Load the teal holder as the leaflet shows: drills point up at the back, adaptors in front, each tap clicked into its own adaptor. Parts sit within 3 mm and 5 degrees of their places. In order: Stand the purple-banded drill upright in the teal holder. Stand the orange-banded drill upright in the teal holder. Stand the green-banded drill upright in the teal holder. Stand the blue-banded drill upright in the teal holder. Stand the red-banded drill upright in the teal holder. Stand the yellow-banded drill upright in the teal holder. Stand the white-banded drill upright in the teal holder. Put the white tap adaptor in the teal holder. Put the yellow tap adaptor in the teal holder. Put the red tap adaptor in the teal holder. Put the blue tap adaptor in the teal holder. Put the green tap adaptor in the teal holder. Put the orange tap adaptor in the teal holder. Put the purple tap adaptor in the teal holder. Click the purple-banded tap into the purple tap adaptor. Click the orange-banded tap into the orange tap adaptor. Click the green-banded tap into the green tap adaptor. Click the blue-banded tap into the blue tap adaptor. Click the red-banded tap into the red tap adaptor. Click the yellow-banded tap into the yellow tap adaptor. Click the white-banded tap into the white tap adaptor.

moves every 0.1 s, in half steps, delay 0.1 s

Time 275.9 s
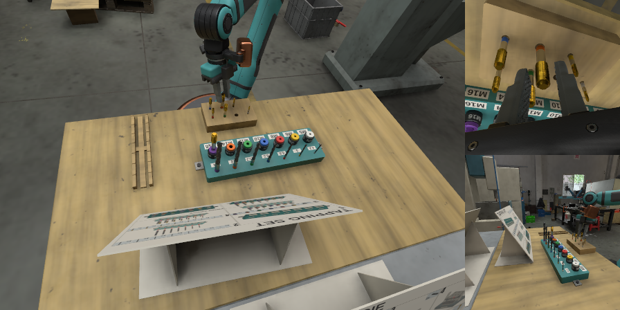C556 R507637397519597482568500574027

hold
hold
hold
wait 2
R498478500
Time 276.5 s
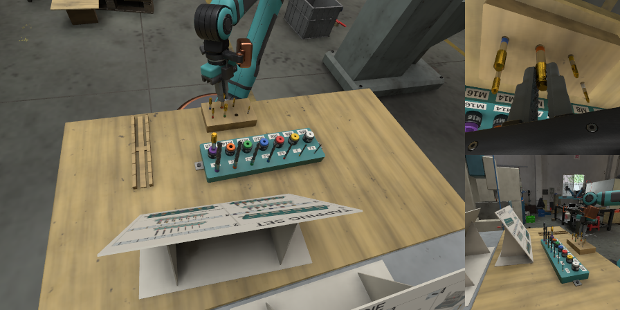C556 R507638397519597482568500574010

R498454500
R498432500
R498420498
R501404486
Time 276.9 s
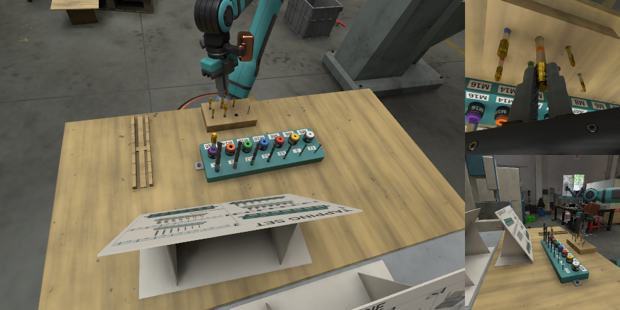C556 R507631397519597482568500574010

R505392468
R510400435
R514424401
R520458371
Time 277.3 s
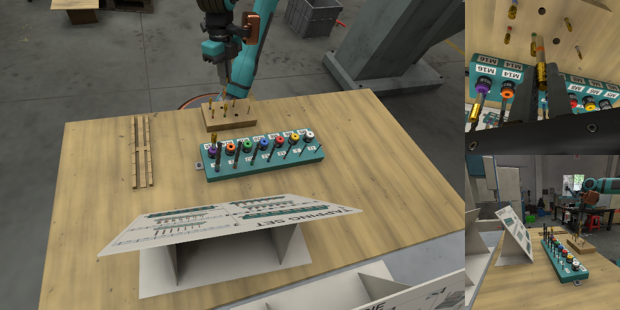C556 R508616392518597482568501574010

R522488358
R524508352
R524520352
R524530360
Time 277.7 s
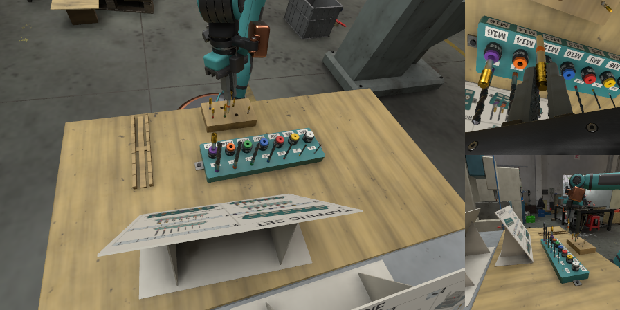C556 R511613371518597483568500574010

R522538374
R516546411
R508550451
R502538482
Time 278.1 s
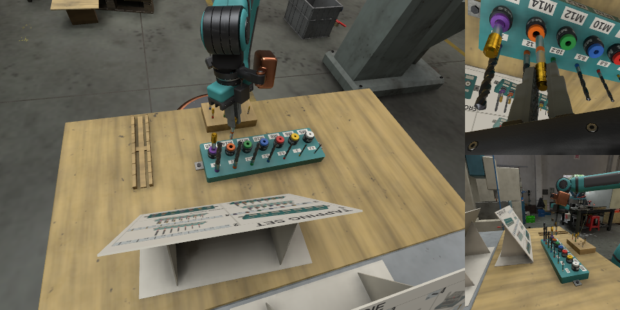C556 R514619352519597483568500574010

hold
hold
R500502500
hold
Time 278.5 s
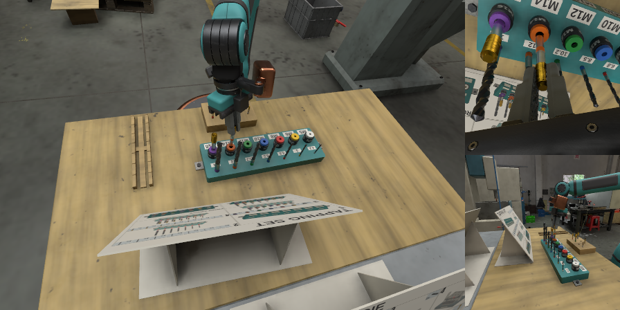C556 R514623351519597482568500574010

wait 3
R499498504
hold
R499496504
R499496504
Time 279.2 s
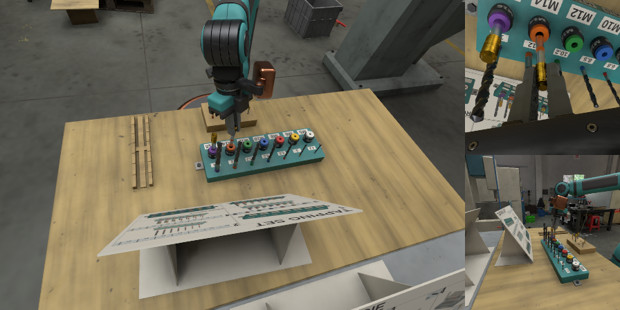C556 R514624351519597482568500574010

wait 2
R500498502
R500500502
R500502502
R500506502
R500510502
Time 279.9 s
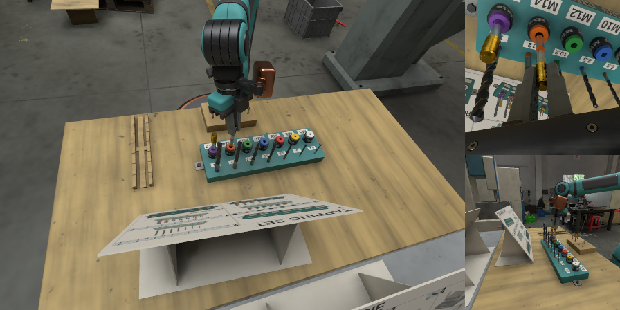C556 R514624351519597482568500574010

R500512502
R500514502
R500514502
R500514502
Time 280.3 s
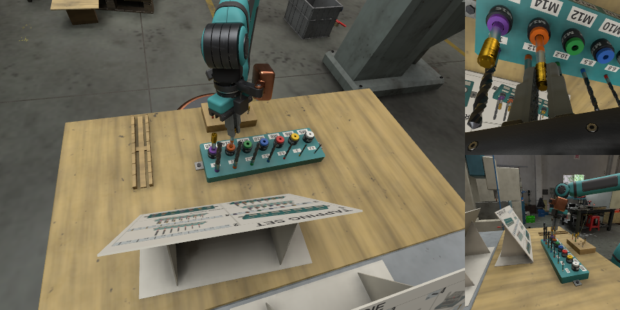C556 R514625351519597482568500574010

R500514502
R500514502
R500514502
R500514502
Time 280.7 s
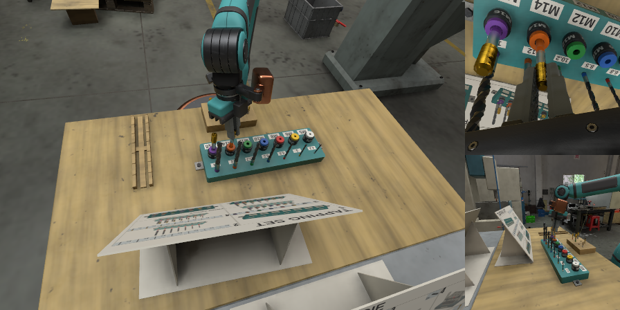C556 R514628351519597482568500574010

R500514502
R500514502
R499514504
R499514504
